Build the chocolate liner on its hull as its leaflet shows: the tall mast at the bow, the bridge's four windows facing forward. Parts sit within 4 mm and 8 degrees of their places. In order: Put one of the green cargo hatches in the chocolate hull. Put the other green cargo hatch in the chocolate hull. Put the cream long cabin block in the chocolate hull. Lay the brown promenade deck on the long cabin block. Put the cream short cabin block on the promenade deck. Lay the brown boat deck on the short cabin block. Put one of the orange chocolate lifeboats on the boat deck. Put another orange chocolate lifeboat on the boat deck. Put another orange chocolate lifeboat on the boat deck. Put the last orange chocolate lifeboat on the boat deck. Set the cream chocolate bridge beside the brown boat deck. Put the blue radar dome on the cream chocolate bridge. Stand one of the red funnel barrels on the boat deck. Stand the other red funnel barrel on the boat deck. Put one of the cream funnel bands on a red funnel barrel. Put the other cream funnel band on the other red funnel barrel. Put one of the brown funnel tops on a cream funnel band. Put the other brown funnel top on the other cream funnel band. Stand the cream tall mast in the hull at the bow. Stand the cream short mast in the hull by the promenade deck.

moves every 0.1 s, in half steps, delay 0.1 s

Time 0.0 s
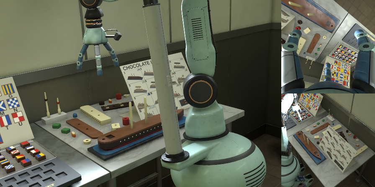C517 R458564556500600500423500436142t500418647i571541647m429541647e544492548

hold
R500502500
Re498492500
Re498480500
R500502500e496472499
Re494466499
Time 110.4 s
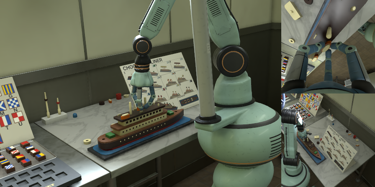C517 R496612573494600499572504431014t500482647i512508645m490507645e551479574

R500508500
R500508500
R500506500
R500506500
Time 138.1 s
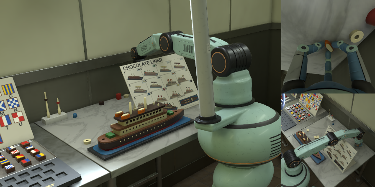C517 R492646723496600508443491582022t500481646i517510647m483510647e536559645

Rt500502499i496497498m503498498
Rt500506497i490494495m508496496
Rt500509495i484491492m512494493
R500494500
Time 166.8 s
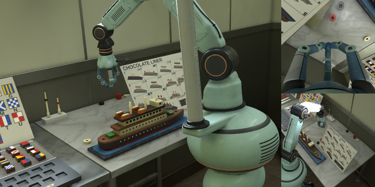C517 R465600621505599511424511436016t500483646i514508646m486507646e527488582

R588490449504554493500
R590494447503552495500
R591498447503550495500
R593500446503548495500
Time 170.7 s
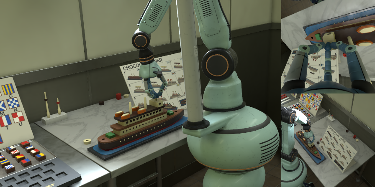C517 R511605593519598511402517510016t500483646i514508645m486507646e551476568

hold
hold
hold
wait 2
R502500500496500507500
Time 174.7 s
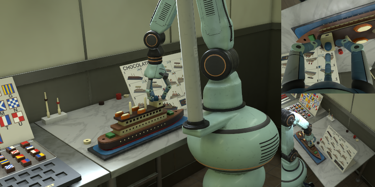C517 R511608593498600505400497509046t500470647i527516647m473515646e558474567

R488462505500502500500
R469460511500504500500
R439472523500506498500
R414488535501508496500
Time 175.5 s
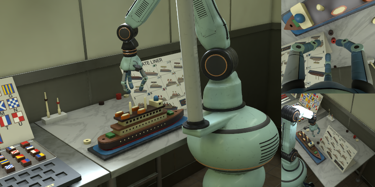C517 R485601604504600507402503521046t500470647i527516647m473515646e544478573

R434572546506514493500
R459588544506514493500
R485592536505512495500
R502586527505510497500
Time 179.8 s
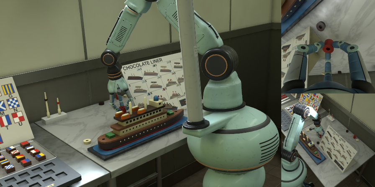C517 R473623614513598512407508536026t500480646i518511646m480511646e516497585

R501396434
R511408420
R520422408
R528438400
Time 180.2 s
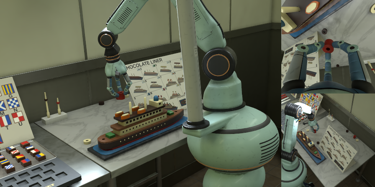C517 R474601598513598512407507536026t500480646i518511646m480511646e529485574

R535458397
R535476403
R531496421
R522508443
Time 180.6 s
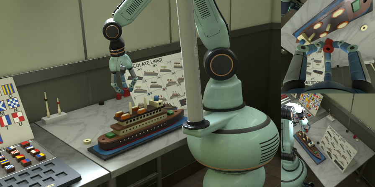C517 R481593577513598513407507536026t500480646i518511646m480511646e541478565

R512514468
R508514485
hold
hold
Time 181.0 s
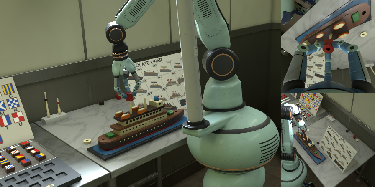C517 R484596571513598512407508536026t500480646i518510646m480511646e542477563

hold
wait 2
R498504500498502500500
R498508500496502499500
R500508500
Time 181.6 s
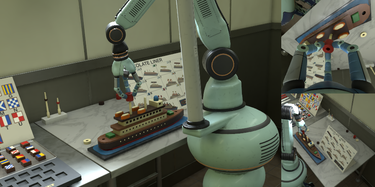C517 R484597570514599511407509536026t500480646i518510646m480511646e541478564

R500508500
R500508500
R500508500
R500508500
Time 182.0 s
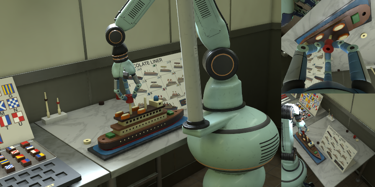C517 R484598570514599510407509536026t500480646i518510646m480511646e540478564

R500506500
R500504500
hold
hold
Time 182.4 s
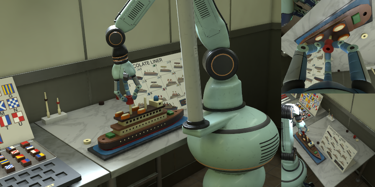C517 R484600570514599510407509536026t500480646i518510646m480511646e539478564

hold
R500506500
R500514500
R500522500
R500528500i489492494
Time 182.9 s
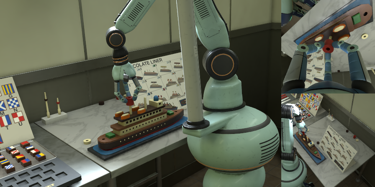C517 R484602570514599510407509536026t500480646i518510646m480511646e537479564

R500532500
R500532500
R500528500
R500520500
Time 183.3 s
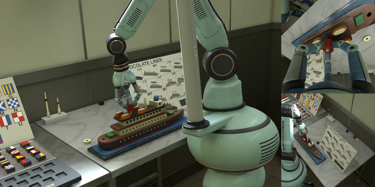C517 R484608570514599510407509536026t500480646i518510646m481511646e533481564

R500512500
R498506500
hold
R500502500
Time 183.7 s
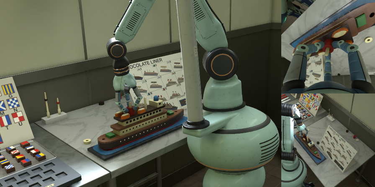C517 R484611570514599510407509536026t500480646i518510646m481511646e531482564

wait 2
Rt500508496i491495496m509495496
Rt500503499i497498499m503498499
Rt500499500i501500500m499501500
Rt500497500i503501500m497502500
Rt500495500i504502500m496503500
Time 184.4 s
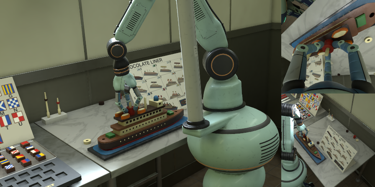C517 R484611570514599510407509536029t500478647i519511646m479511646e531482564

Rt500490500i508505500m492505500
Rt500492500m495503500
Rt500495500
R500496500
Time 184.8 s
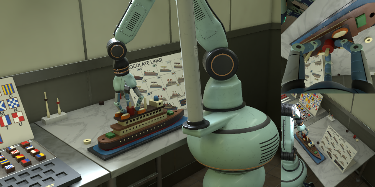C517 R484611570514599510407509536045t500469646i526515646m473515646e531482564

R500486500
R500474502
R497462512
R491454529500502500500
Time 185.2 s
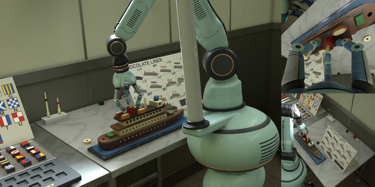C517 R484607571514599510407509536046t500469647i527516646m473515646e533481564

R474460558502504500500
R456470584501506502500
R441480595503508503500
R432486597505508505500
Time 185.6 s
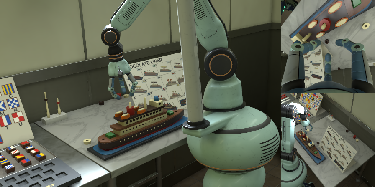C517 R475599588512599510409507540046t500469647i527516646m473515646e534481569

R430492598504508507500
R431496599506510508500
R437500600506510508500
R442504606506510510500
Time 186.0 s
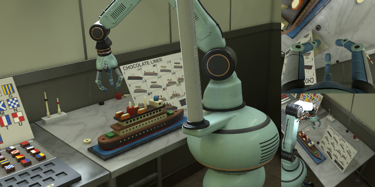C517 R460597610509599512412502547046t500469647i527516646m473515646e524488577

R454506608507512512500
R465510613507512512500
R481512615507512512500
R495516618507512512500
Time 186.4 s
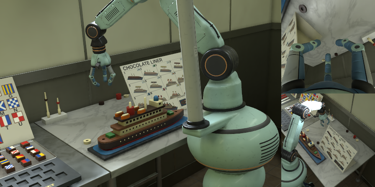C517 R453599631503599515416494554046t500469647i527516646m473515646e519494585

R510518615505512512500
R520520616505512514500
R527522613507512514500
R533526611505512512500
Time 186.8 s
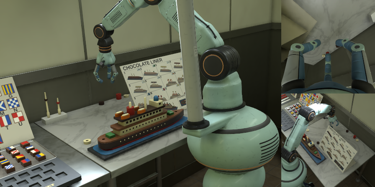C517 R456603660495598519423484562046t500469647i527516646m473515646e520501599

R536528609505510512500
R536532609505510512500
R532536608504512511500
R528542609504512509500
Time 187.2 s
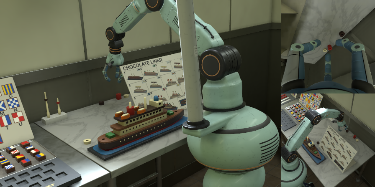C517 R464610684488597522430477568046t500469647i527516646m473515646e522510612

R518550605504510509500
R509556603502508509500
R498564594503508507500
R487566581503506505500
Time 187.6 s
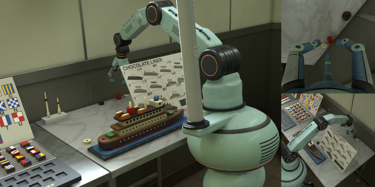C517 R466620704485596523436473572046t500469647i527516646m473515646e522523622

R480558559501504504500
R480550541501504502500
R484538525
R488526516
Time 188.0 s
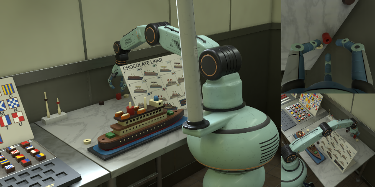C517 R463633717484596524439471574046t500469646i527516646m473515646e519550631

R494514507
hold
hold
hold
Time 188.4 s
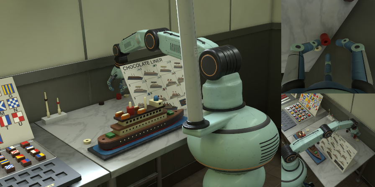C517 R462635717484596524439471574046t500469647i527516646m473515646e519553632

hold
R500506500500502500500
R500514500500504502500
R500524500
R500528500
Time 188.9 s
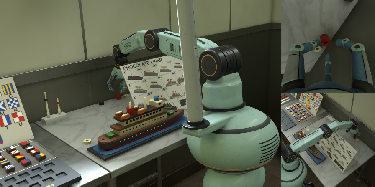C517 R462636717484596525440471574046t500469646i527516646m473515646e519553632

R500528500
R500524500
R500514500
R500508500
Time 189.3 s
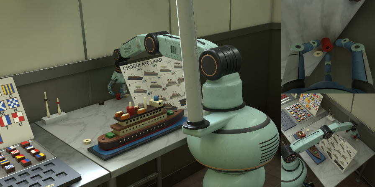C517 R462642717484596525440471575046t500469647i527516646m473515646e518558632

hold
R500502500
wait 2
Rt500505500i496498500m503498500
hold
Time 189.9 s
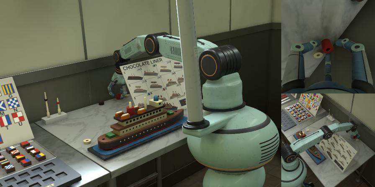C517 R462643717483596525440470575046t500469646i527516646m473515646e518558632

Rt500505500
Rt500505500i496498500m503498500
Rt500505500i497498500m503499500
Rt500505500i497498500
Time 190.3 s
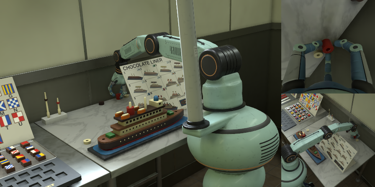C517 R462643717483596525440470575036t500476647i523513646m476513646e518558632

Rt500505500i497498500m503499501
Rt500505500i497498500m503498501
Rt500501500i496498500
Rt500502499i497498499m503498499
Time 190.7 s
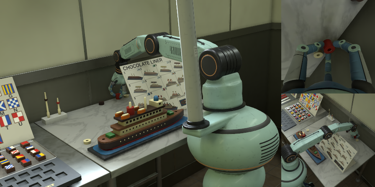C517 R462643717483596525440470575029t500480647i520512647m478513647e518558632

Rt500506497i492495496m508495496
Rt500511495i487493493m513493493
R500492498m514493493
R503476497502498499500m513493494
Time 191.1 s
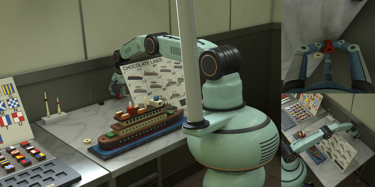C517 R462642717484596525440470575026t500481646i519510646m480511646e518557632

R507454489502492499500
R513434480501486496500
R519416472499480494500
R521404462500474492500
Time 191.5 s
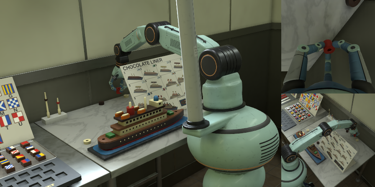C517 R464631714484596525434471569026t500481646i519510646m480511646e519545631

R526402453500468490500
R525402446498464489500
R524406442496462489500
R525412436496460489500
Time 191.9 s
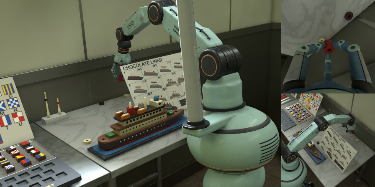C517 R469610704484596521417476551026t500481646i519510646m480511646e524522623

R526418432494458490500
R525422428494456490500
R524428424494454490500
R523434419492452490500
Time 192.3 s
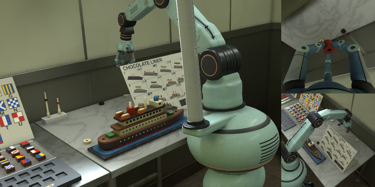C517 R476590686486598513403484517026t500481646i519510646m480511646e532501610

R524442417492454492500
R524446415493452494500
R525450411491450494500
R524454409491452494500
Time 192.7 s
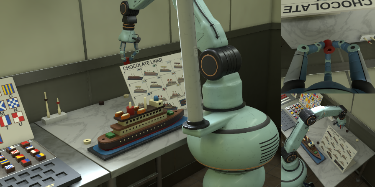C517 R481578667488599503402489482026t500481646i519510646m480511646e539489598

R522460407491452496500
R523464403490450498500
R523472403490450500500
R521476400490450500500
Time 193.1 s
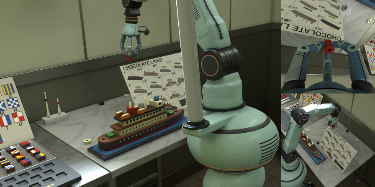C517 R486570646490599494415488448026t500481646i519510646m480511646e546481585

R522482398490452500500
R522488396489452502500
R523494394491454504500i488495495m513494494
R521500394490456506500
